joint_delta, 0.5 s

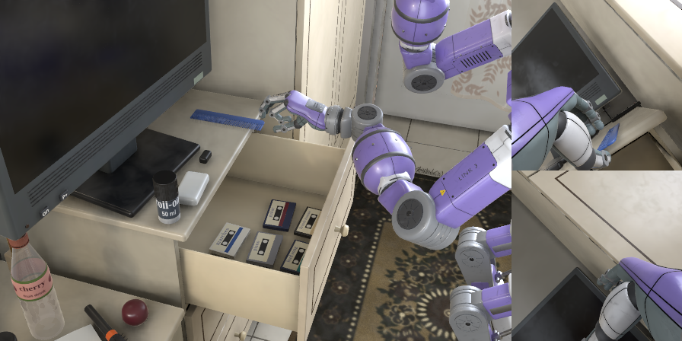R joints 82 6 -25 133 -12 -79 100, 564 -46 1195, 76 65 4, 61 -73 30, 96, tips 15 -12 123, 21 106 124, 4 106 125, -13 107 122. L joints 67 16 -60 96 -47 -62 78, 641 -3 801, 78 1 -62, -62 0 -78, 32, tips 15 -23 125, 24 -70 125, 6 -70 125, -10 -40 66. Torso joints 299. Camera 276 1162 1596, 26 -75 -61, -95 -32 -1

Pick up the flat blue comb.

L519478505390444568580494t500496500i500502500m500502500r500500501
